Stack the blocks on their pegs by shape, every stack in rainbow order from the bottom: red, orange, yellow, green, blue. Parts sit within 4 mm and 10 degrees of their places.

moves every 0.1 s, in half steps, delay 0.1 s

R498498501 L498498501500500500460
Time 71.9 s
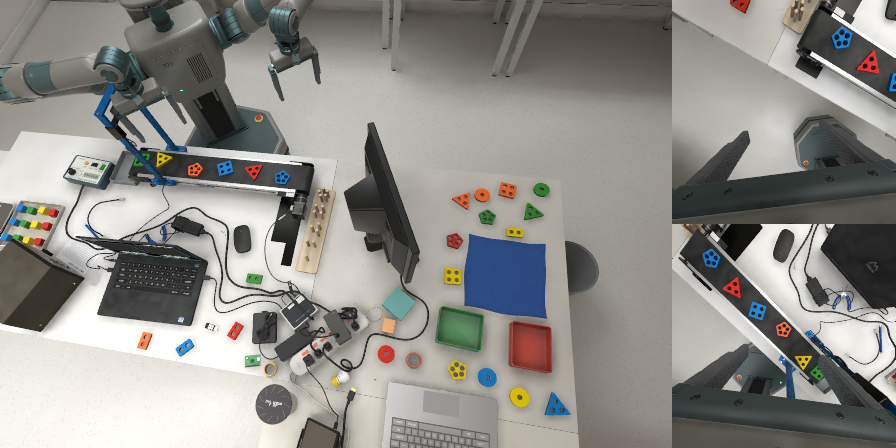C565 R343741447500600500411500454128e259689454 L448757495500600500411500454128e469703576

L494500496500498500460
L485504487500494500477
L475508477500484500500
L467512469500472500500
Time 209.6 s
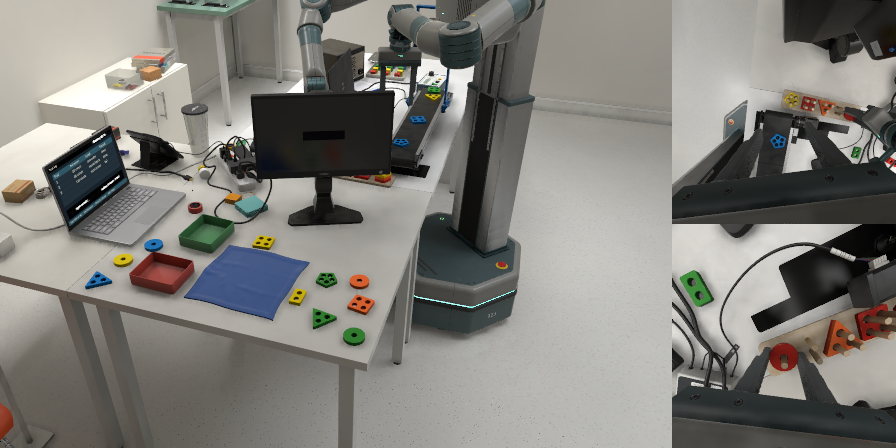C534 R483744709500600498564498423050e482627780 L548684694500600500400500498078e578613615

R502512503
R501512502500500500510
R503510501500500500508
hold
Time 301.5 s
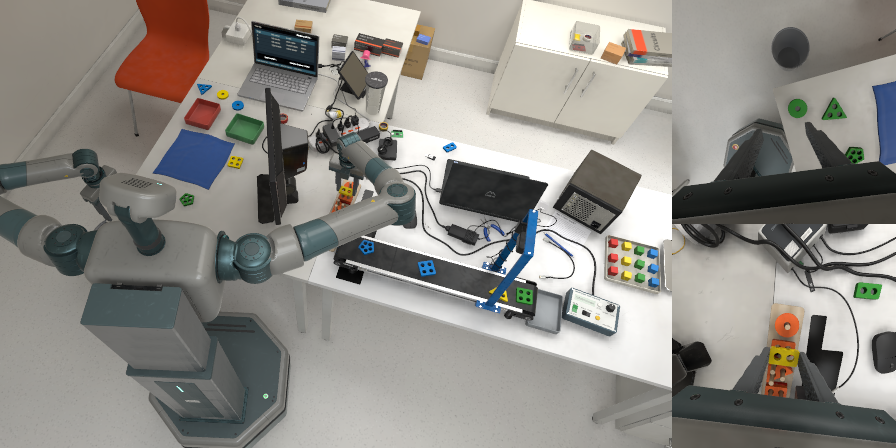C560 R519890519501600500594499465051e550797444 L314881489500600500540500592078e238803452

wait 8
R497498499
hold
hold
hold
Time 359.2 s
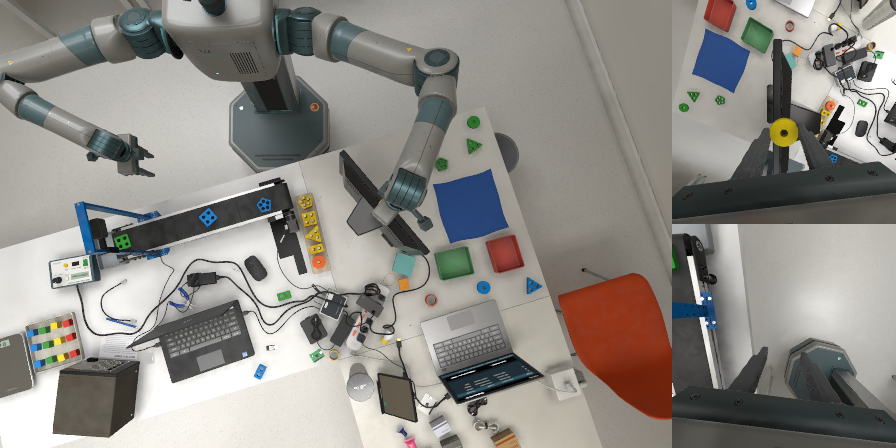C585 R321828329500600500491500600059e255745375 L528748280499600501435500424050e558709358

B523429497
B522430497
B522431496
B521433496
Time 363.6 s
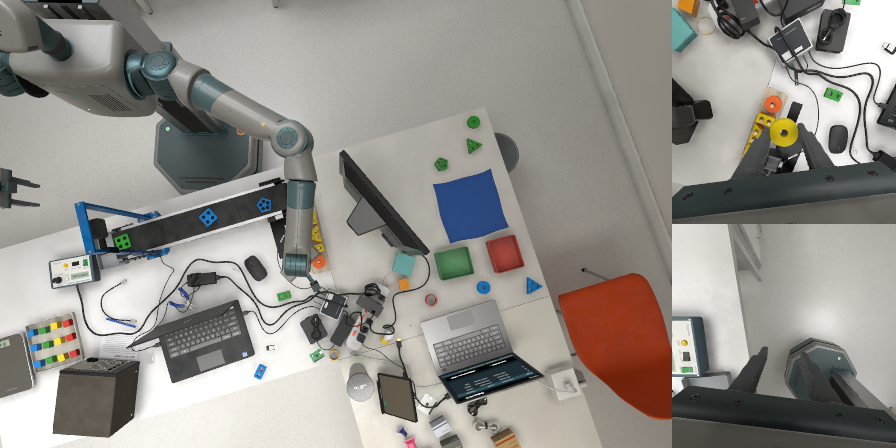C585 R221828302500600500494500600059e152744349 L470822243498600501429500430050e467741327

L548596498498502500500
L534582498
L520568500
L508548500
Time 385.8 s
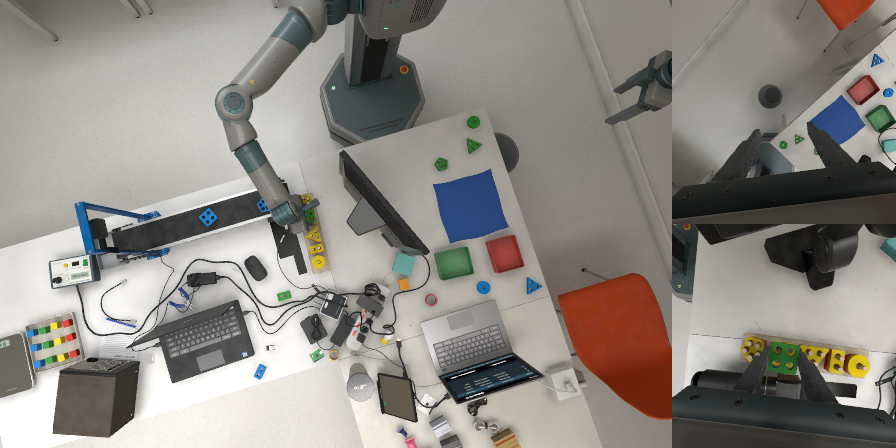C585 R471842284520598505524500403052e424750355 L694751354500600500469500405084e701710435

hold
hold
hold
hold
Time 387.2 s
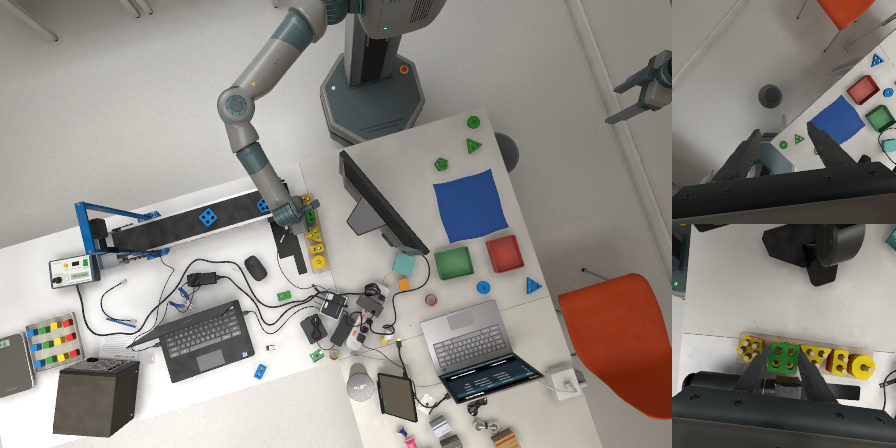C585 R471845284519598505524500403052e425751355 L694751354500600500469500405084e701710435

R500512502
R500512502
R500512502
R500512502
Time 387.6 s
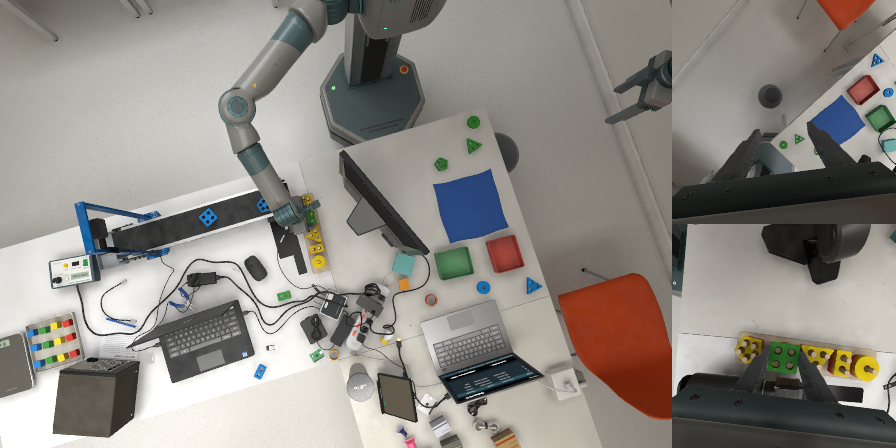C585 R471848284519598505524500403052e425752354 L694751354500600500469500405084e701710435

R500512502
R500510502500500500510
R500506502500500500508
hold
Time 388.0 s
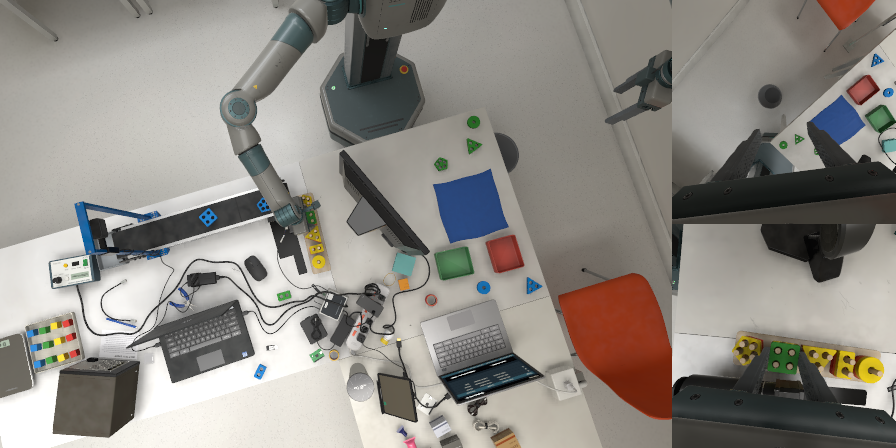C585 R471850284519598505524500403057e426753354 L694751354500600500469500405084e701710435

hold
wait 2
R500480502
R502458502
R506426504
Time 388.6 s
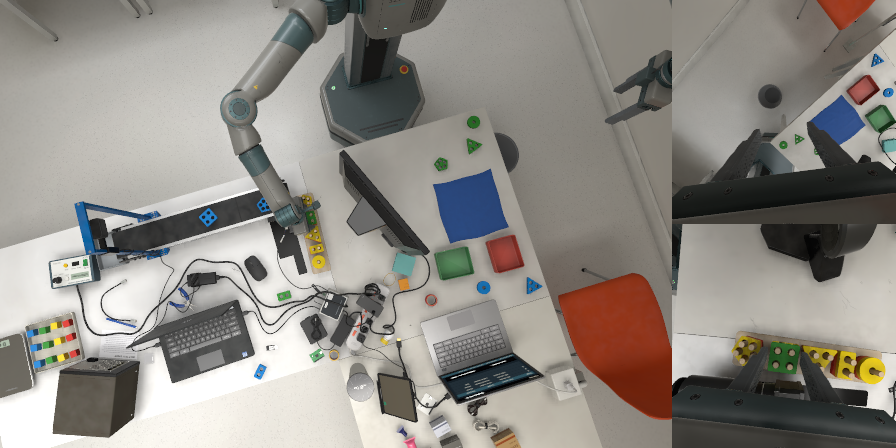C585 R471850284519598505524500403060e426753354 L694751354500600500469500405084e701710435

R512402506500498500524
R516382508e494446508
R520370510500498502500
R522366514500496502500
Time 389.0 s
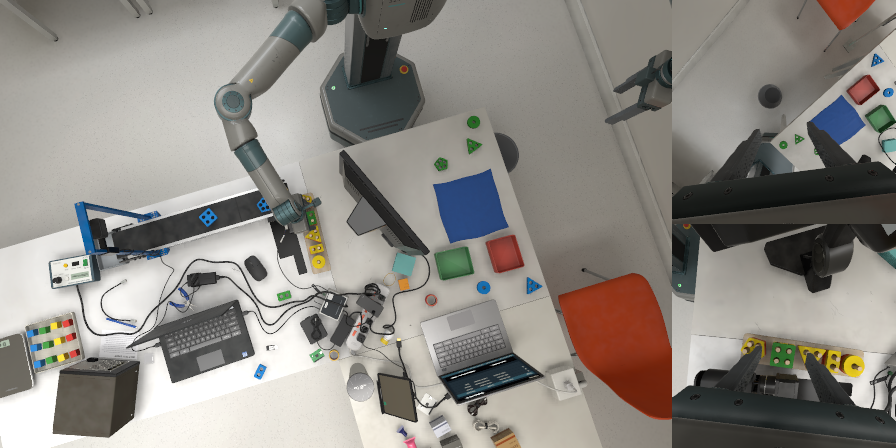C585 R472835285519598504525500403084e423747356 L694750354500600500469500405084e701710435

R524364514500494502500
R524364516500492502500
R524364516500492502500
R524366518500492504500
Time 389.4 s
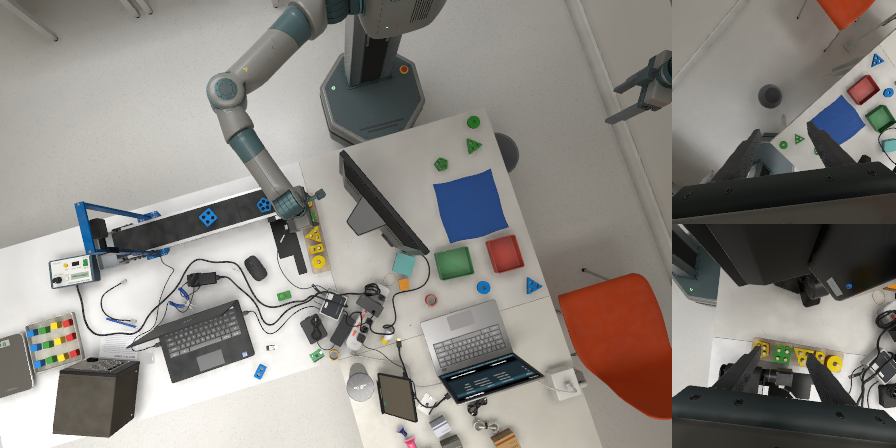C585 R476812287517598504527499404084e422737358 L694751354500600500469500405084e701710435

R526366518500492504500e522440496
R528366520502490504500e528438494
R532368522502490502500e530438494
R538372526500490502500
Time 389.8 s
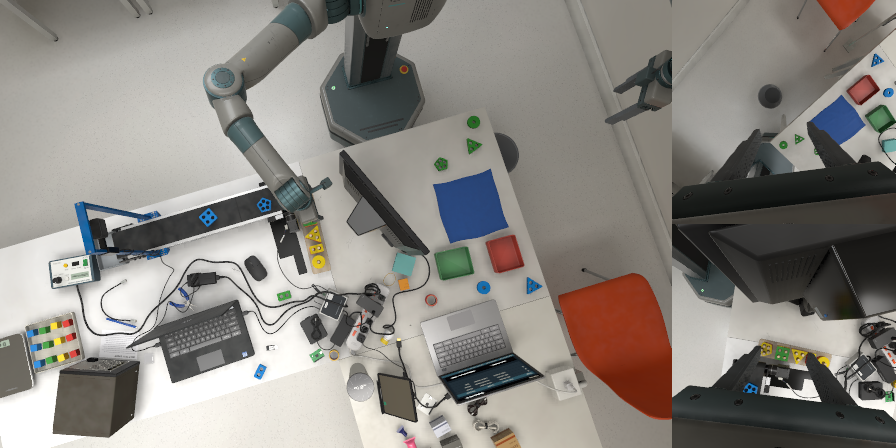C585 R481788290515599505532499405084e425727358 L694750354500600500469500405084e701710435

R548376530500490502500
R562384536500490504500
R574396542500490504500
R588412548500490504500
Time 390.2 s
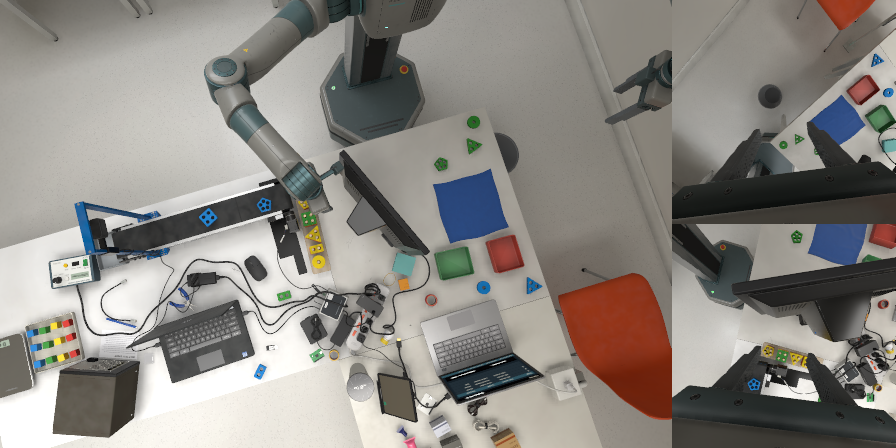C585 R489767294513599505538500408084e430717358 L694751354500600500469500405084e701709435

R600430554500490502500
R610454558498490502500e554456486
R616474562498490502500
R618494562500490502500
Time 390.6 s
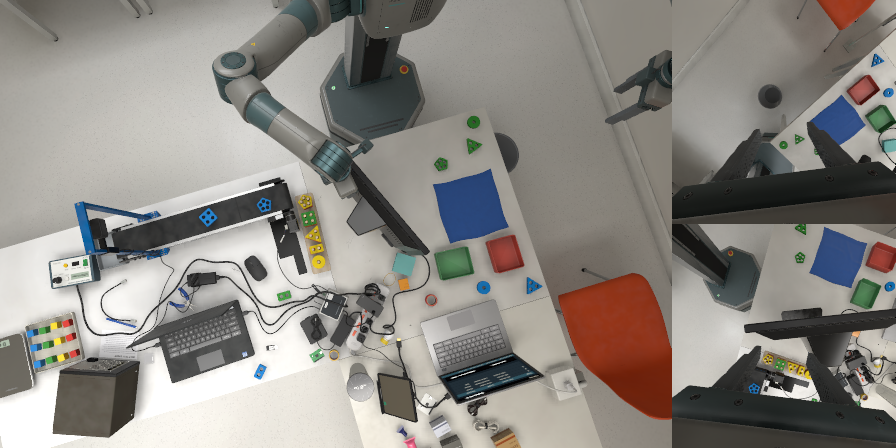C585 R505754303511599505544500410084e438708356 L694751354500600500469500405084e701710435

R618508562500492502500
R618520560500492502500
R618530560
R616536560498494500500e574486474
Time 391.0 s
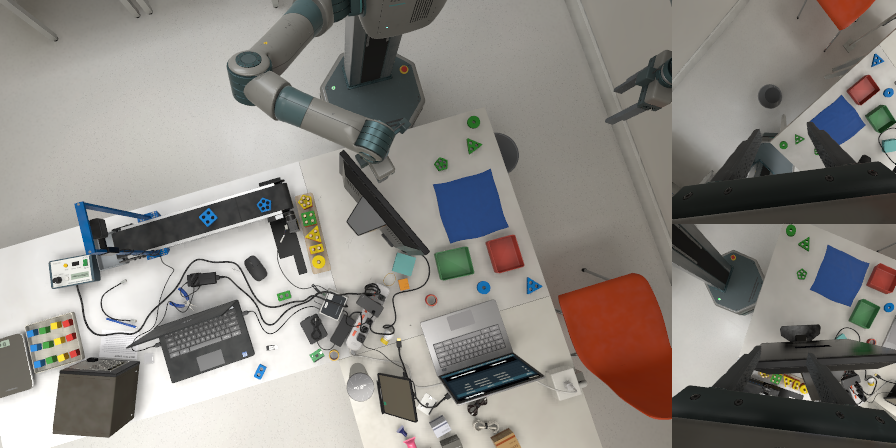C585 R526754314508600505548500412084e448703353 L694751354500600500469500405084e701710435

R614540560498494500500e578486474
R612544558498494502500
R614546556
R612550554500496500500
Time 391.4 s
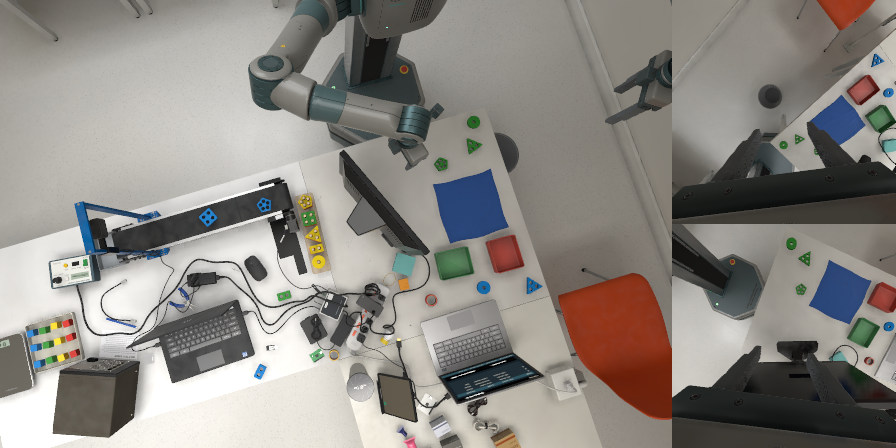C585 R547761324507600504551500414084e462700349 L695750354500600500469500405084e701709435

R610554554500496500500
R608558554498496500500
R606560552498498502500
R606564550498498502500
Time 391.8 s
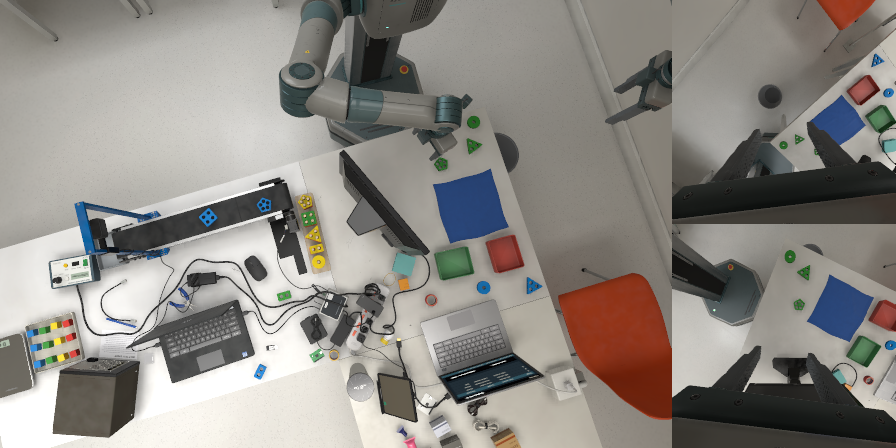C585 R567771333505600504553500415084e479700344 L695751354500600500469500405084e701709435

R604568550
R602570548498498500500
R600572546
R598576546498498500500
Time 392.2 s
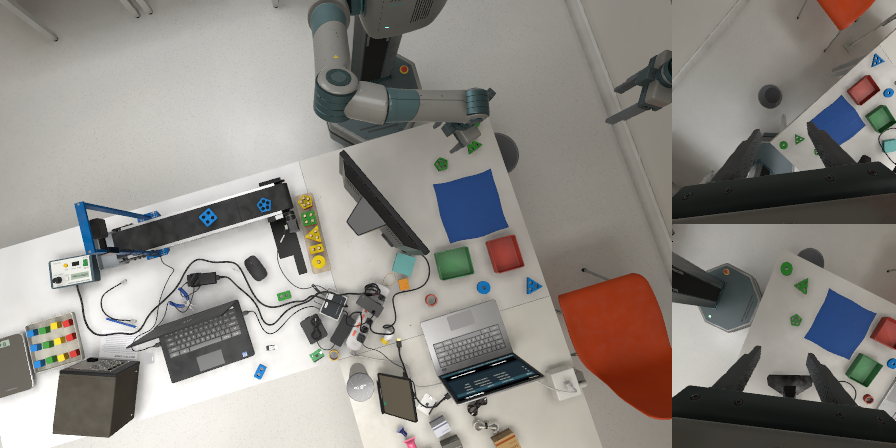C585 R585783342503600503554501416084e499703342 L695751354500600500469500405084e701709435

R596580546498500500500
R594582544498500502500
R594584542
R590590540498500500500
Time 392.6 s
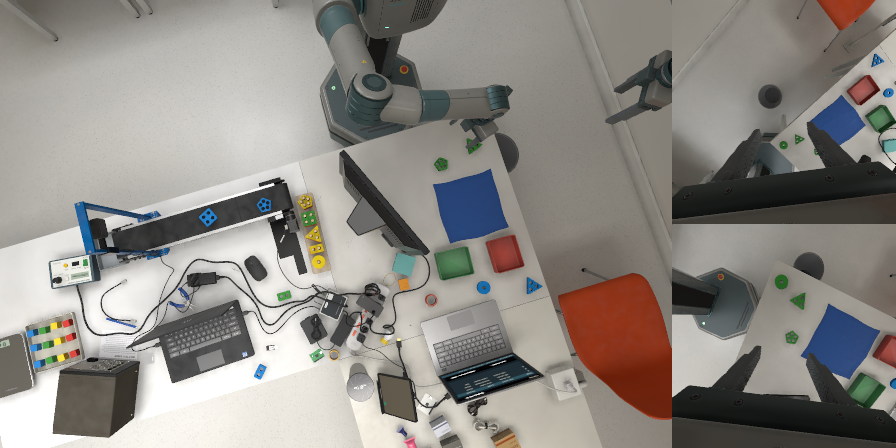C585 R603797350502600502554501416084e519710343 L695751354500600500469500405084e701709435

R586594538498500500500
R580600534
R574604532498498500500
R568610526
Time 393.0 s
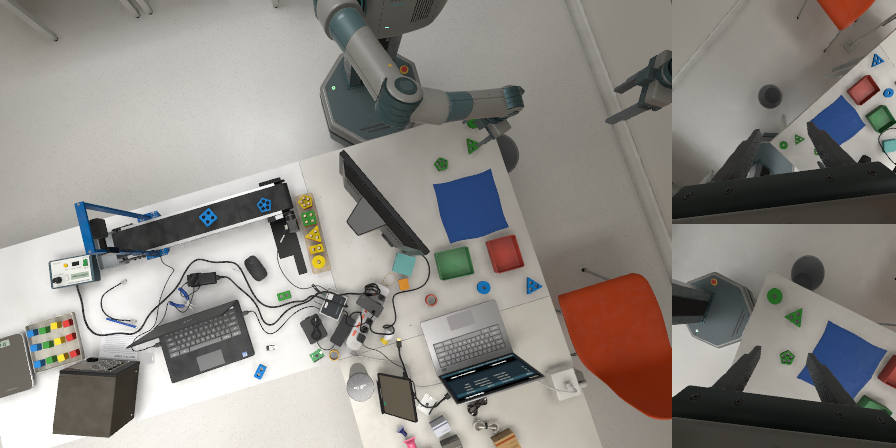C585 R619813357500600501554501416084e538720346 L695751354500600500469500405084e701709435

R560614524496498500500
R550614518
R538610512
R526596506
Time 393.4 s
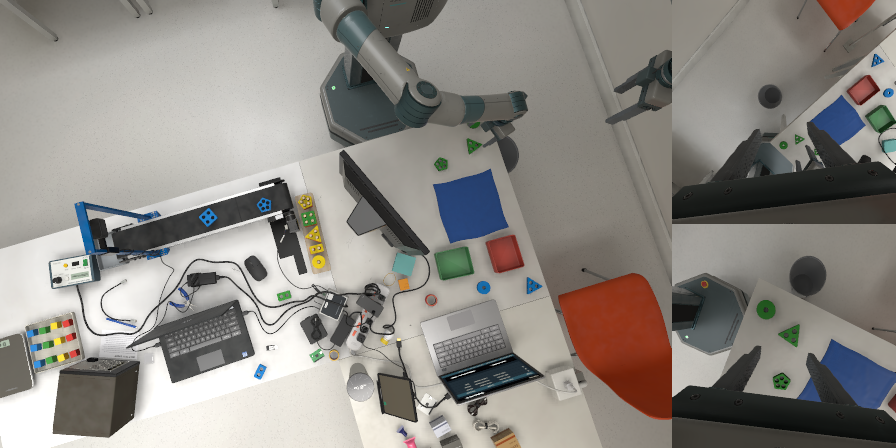C585 R630834361499600500555501417084e552734351 L695751354500600500469500405084e701709435

R516578504
R508556500
R504536502
R498518500
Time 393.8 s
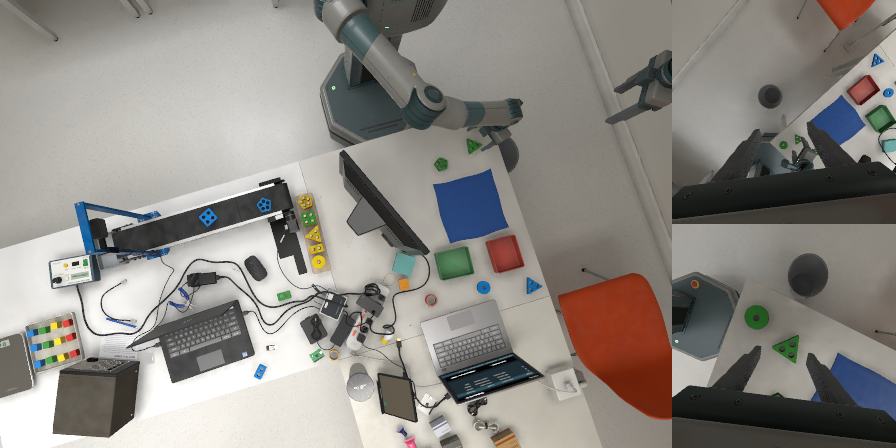C585 R634849362500600500555500417084e557746353 L695751354500600500469500405084e701709435

hold
hold
R498498502
hold
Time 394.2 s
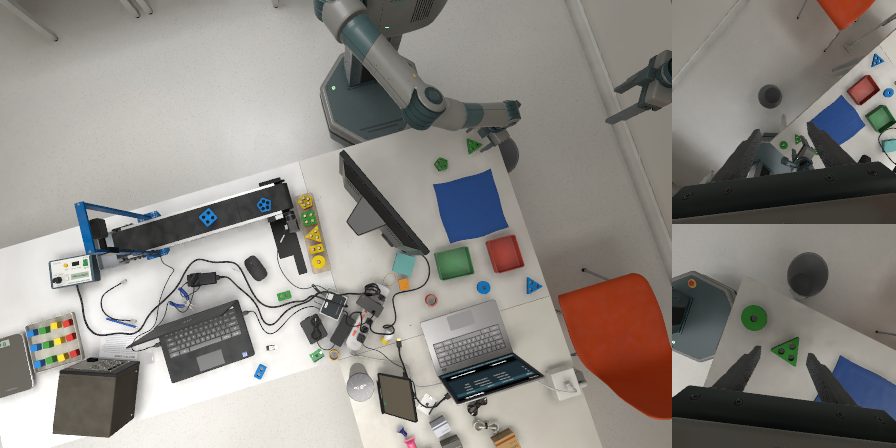C585 R634851362500600500555500417084e558747353 L695751354500600500469500405084e701709435

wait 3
R494496500
hold
hold
R498498502
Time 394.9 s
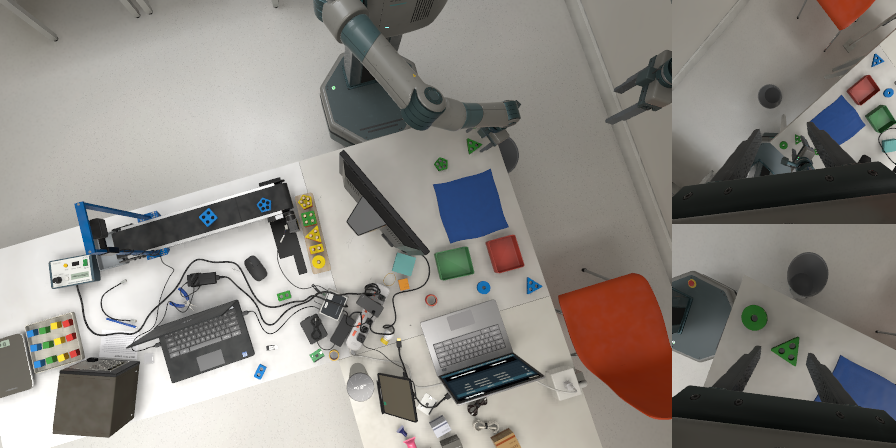C585 R634851361500600500555500417084e557747353 L695751354500600500469500405084e701709435

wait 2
R496512500500496500500
R496526498500490500500
R496542498500490500500
R496548500500492500500e498560500
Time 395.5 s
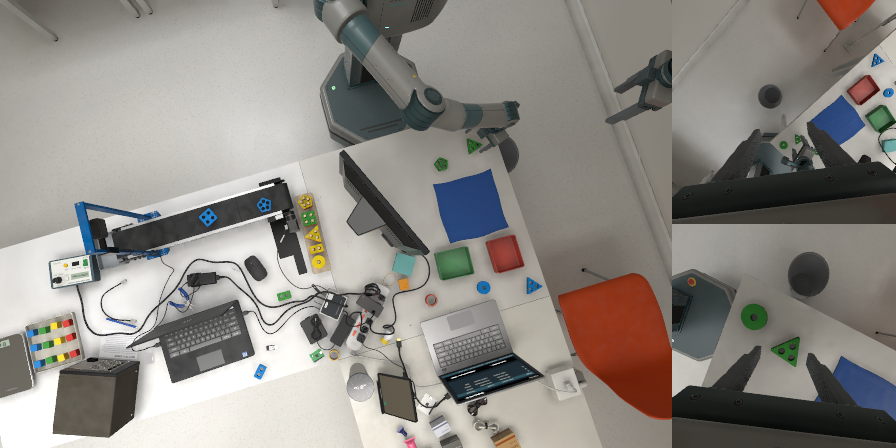C585 R634853361500600500557500418084e557749353 L695751354500600500469500405084e701709435

R496542500
R496532500
hold
hold
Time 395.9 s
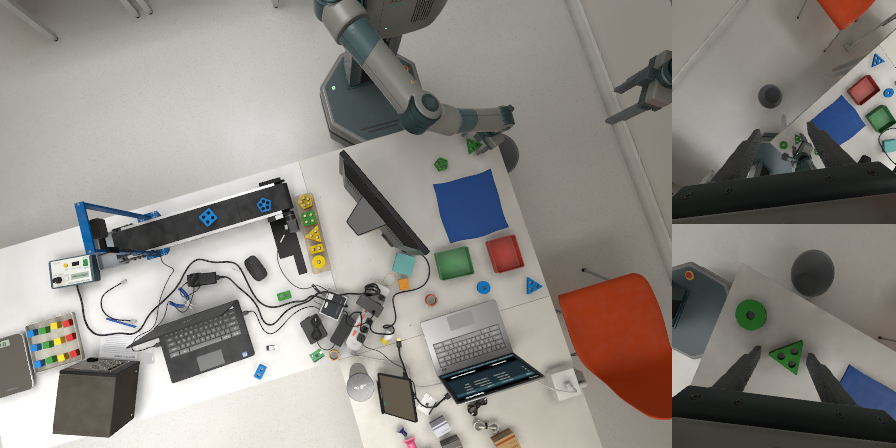C585 R634861361500600500560500420084e557757353 L695751354500600500469500405084e701710435

hold
R498498502500500500460
R498498502500500500460
R498498502500500500460
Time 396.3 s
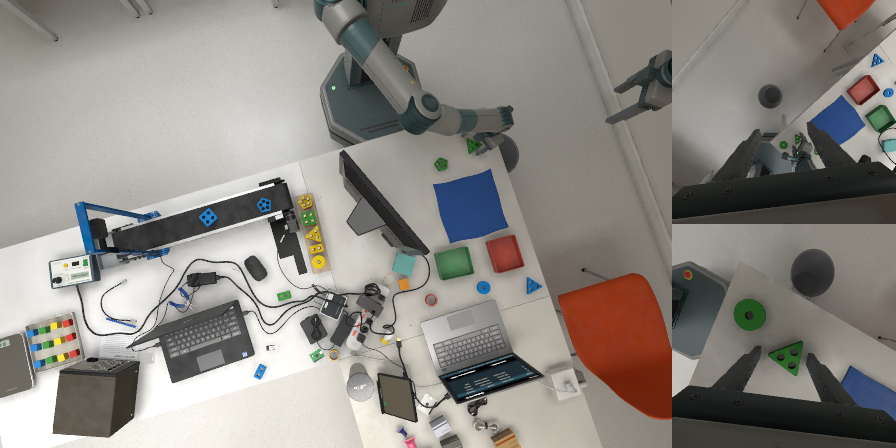C585 R634862361500600500560500420075e557757353 L695751354500600500469500405084e701710435

R498498502500500500490
R498498502500500500490
R498498502500500500490
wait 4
R496480502
R490458500
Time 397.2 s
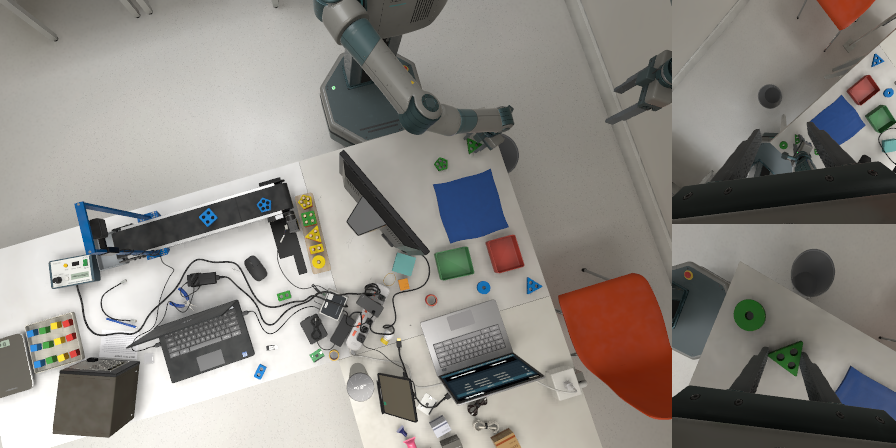C585 R634862361499600500560500420057e558757353 L695751354500600500469500405084e701710435

R480424498500498498500
R468400498500494500500
R458382498500490500500
R452374496500486502500
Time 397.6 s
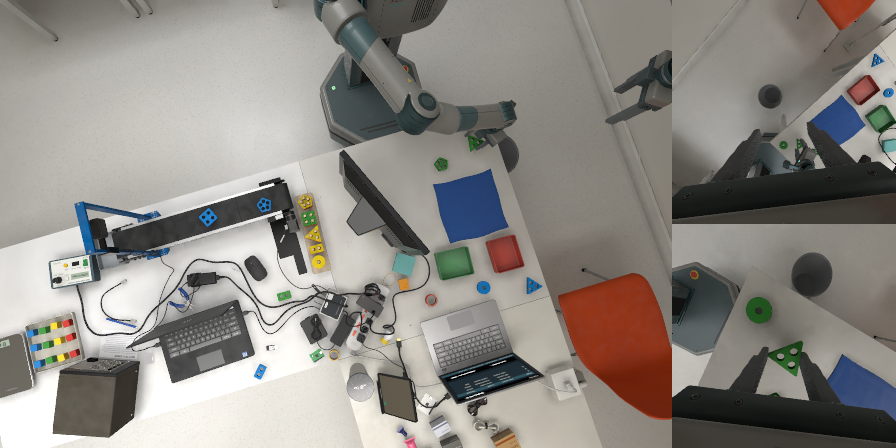C585 R630849361500600500562499421057e554749350 L695751354500600500469500405084e701710435

R448372494502484500500
R444372492502484502500
R442374490502484502500
R440374488500484502500
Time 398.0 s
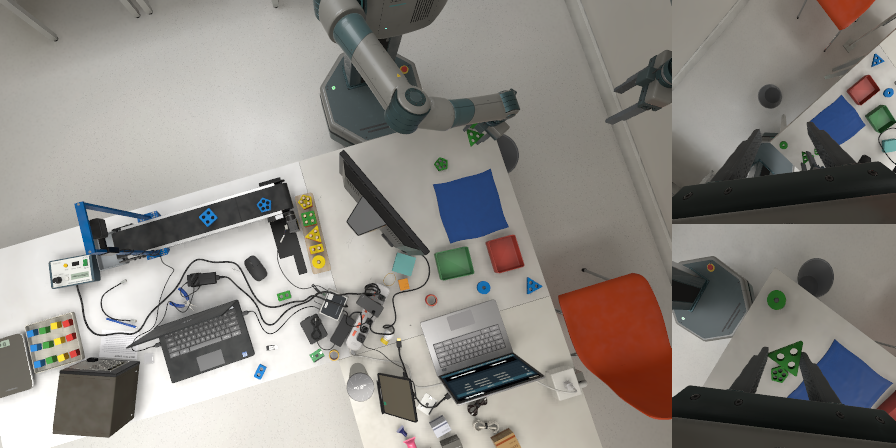C585 R622827359500600500569499427057e543733346 L695751354500600500469500405084e701710435

R436378484500482502500
R432380480500482500500
R426384474502480500500
R422388470502480500500
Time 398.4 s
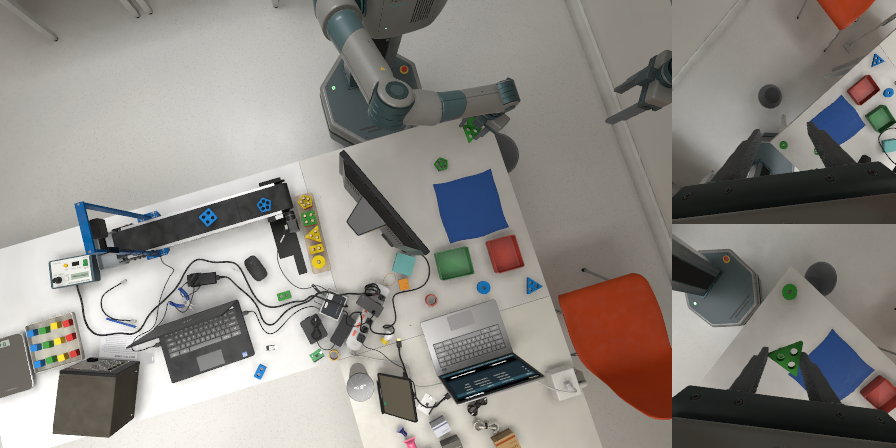C585 R611806356500600499576499435057e531719343 L695751354500600500469500405084e701710435

R416396464500480502500
R410402458500482502500
R404414452500482502500
R400422446500480502500
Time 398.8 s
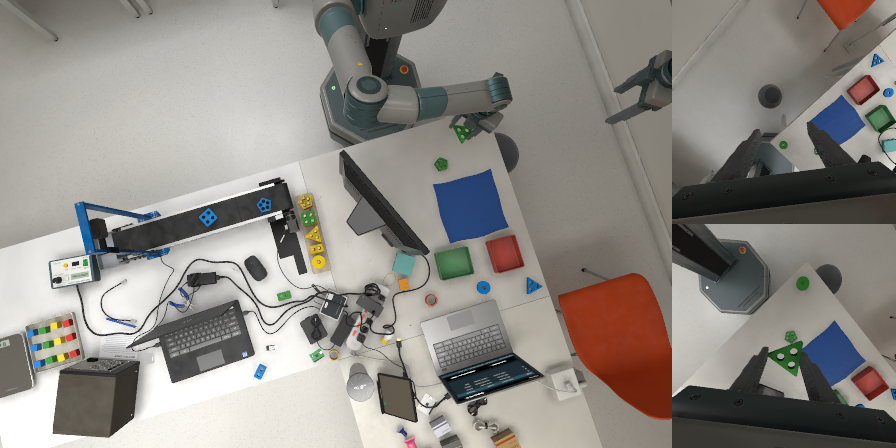C585 R596788349500600499583499444057e514710342 L695751354500600500469500405084e701710435

R394432442500480502500
R392436440500480500500
R390440440500480500500
R390442440500478500500
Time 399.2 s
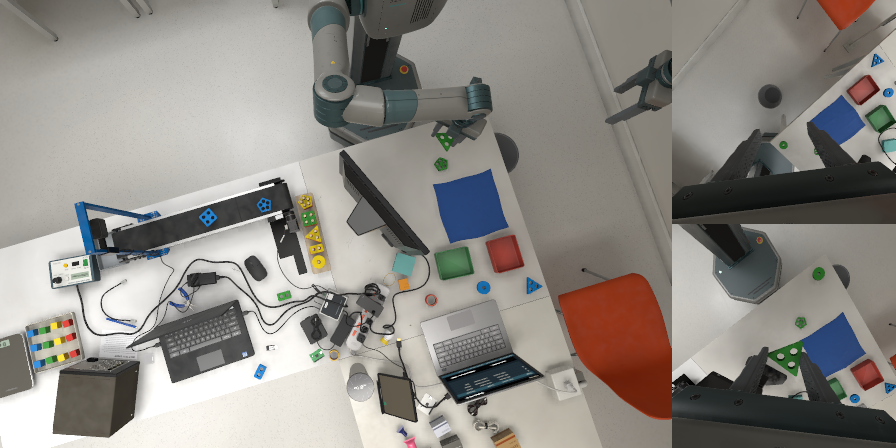C585 R579776338501600500589499455057e496706341 L695751354500600500469500405084e701710435

R388444440498478502500
R388448440498478502500e410496512
R386450440498480502500
R384452440500480500500
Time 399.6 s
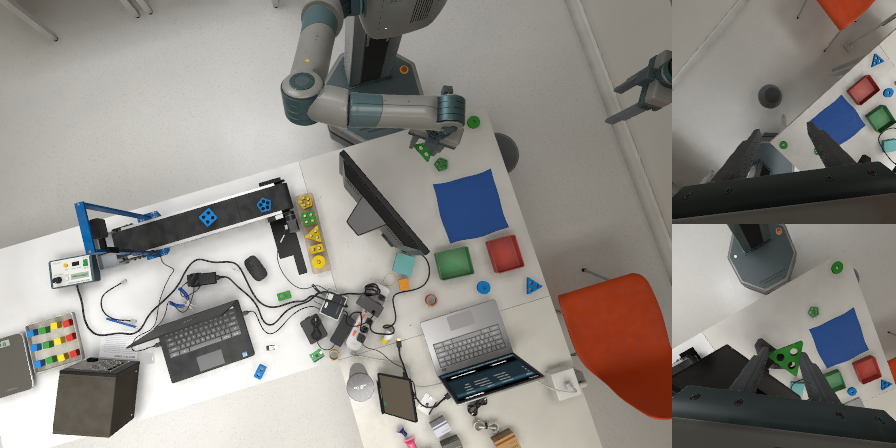C585 R560766327501600499595499468057e478706342 L695751354500600500469500405084e701710435

R384454440500480500500
R384454440500478500500
R382458440500478502500
R382462440498478502500
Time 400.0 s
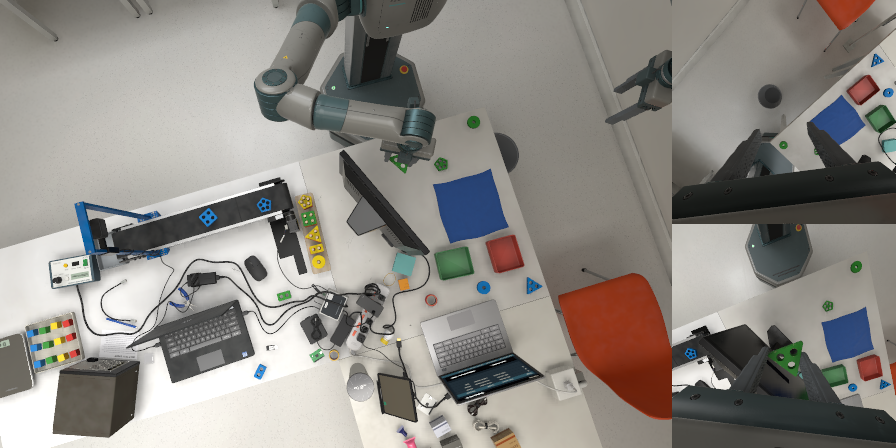C585 R540758316501600500598499480057e462707345 L695751354500600500469500405084e701710435

R382468438498480500500
R380476436498480500500e446510520
R378488434500480500500e452498524
R380498434500480502500e456500524
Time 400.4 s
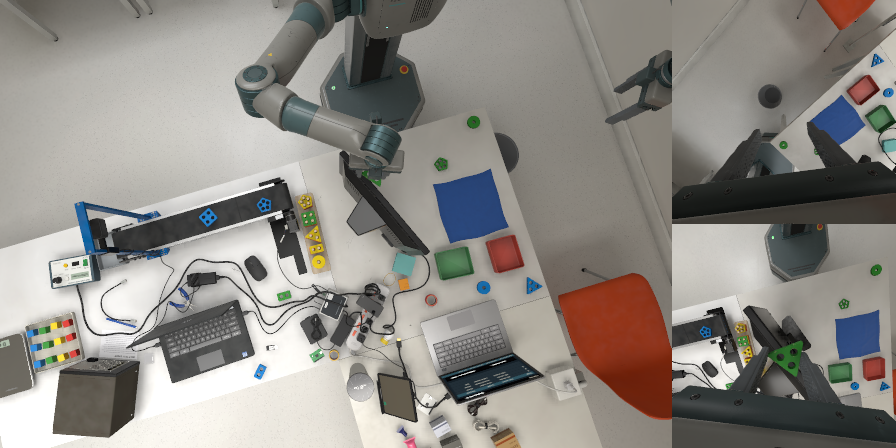C585 R519753304501600499600499493057e451710348 L694751354500600500469500405084e701710436

R382510434498480502500
R386524434498480502500
R390542434498480500500
R394554436498480500500
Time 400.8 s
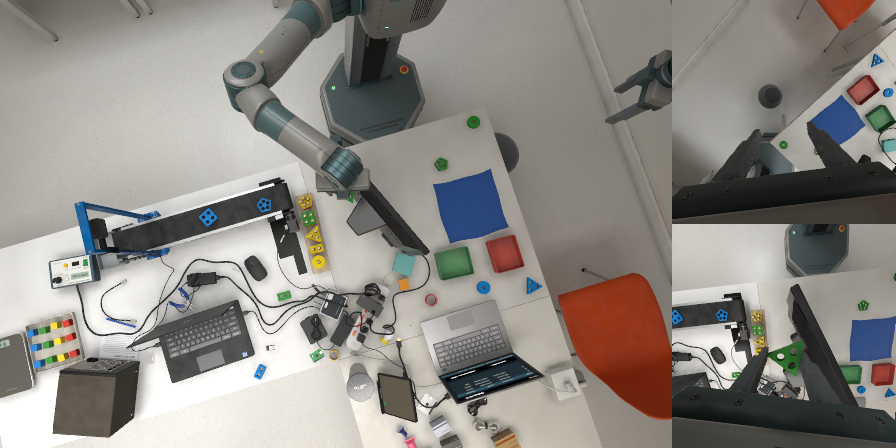C585 R499756292501600500600499505057e443711352 L694751354500600500469500405084e701710435

R402568438498480500500
R410580440498482502500
R420594446498484502500
R432604450498486500500
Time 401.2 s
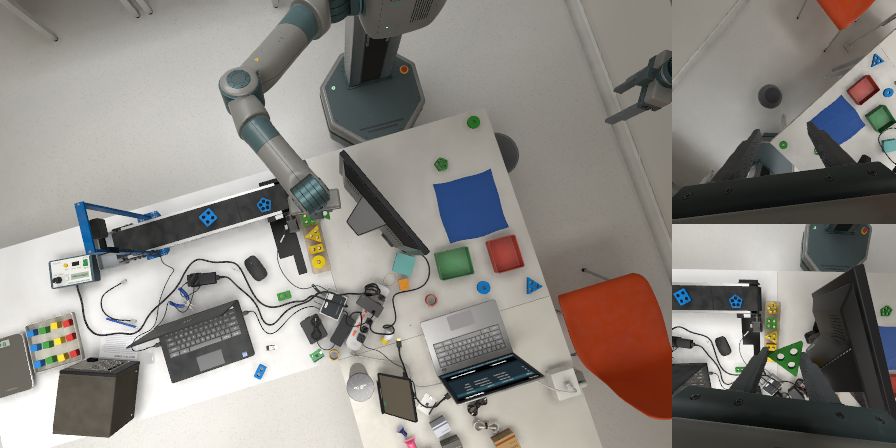C585 R482768280502600500599498517057e438719351 L694751354500600500469500405084e701710435

R444612456498490500500e492550492
R452618462498494500500
R464624470
R474628476498498500500
